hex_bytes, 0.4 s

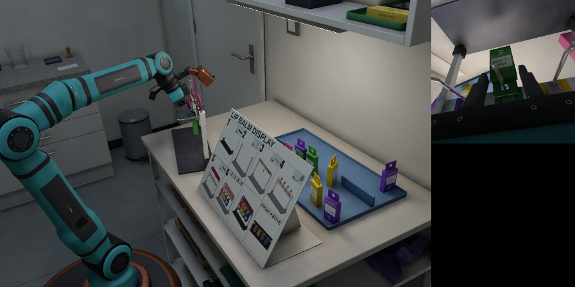R -145 637 1377, 42 91 7, -16 0 99, 53. Base. Camera 809, -4 49 87, 100 8 0

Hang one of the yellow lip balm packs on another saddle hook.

7C67595B280080080083E800800800
